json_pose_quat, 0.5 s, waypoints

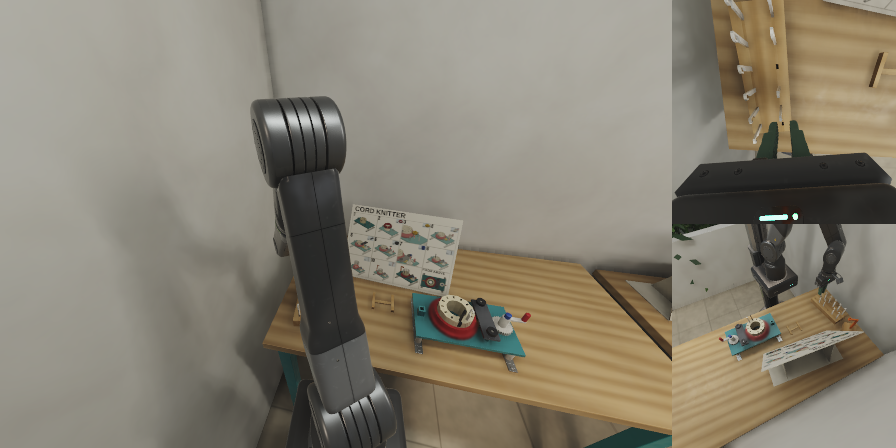R 409 127 948, 0 -1 -100, 6 -100 1, 16. Base. Camera -81 10 1562, 82 8 -57, 10 -100 0
{"arm": {"position": [0.409, 0.127, 0.948], "rotation": [0.003, 1.000, 0.029, 0.001], "gripper": 0.016}, "base": [0.000, 0.000, 0.000]}

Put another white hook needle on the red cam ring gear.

{"arm": {"position": [0.411, 0.132, 0.941], "rotation": [0.000, 1.000, 0.027, 0.001]}}
